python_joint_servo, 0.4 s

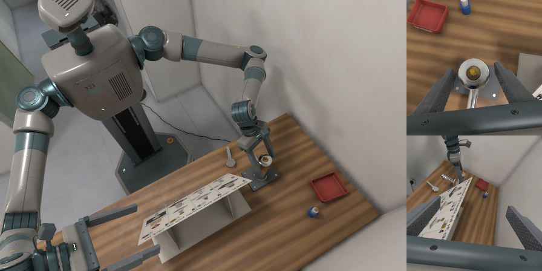R joints 73 33 -29 83 -74 88 -52, 693 -136 445, 12 88 -47, 96 2 28, 128. L joints 63 54 -60 114 -128 89 61, 674 346 156, 50 9 -86, 17 -98 0, 78. Torso joints 724. Base. Camera 905 -41 1078, -45 25 -86, 59 81 -8
right.servo_j([1.273, 0.575, -0.515, 1.451, -1.294, 1.535, -0.908])
right.gripper.move(0.128)
left.servo_j([1.107, 0.949, -1.051, 1.985, -2.238, 1.546, 1.070])
left.gripper.move(0.078)
torso.move(0.724)
base.move(0.000, 0.000, 0.000)

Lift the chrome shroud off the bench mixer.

left.servo_j([1.106, 0.950, -1.050, 1.985, -2.238, 1.544, 1.069])
left.gripper.move(0.038)
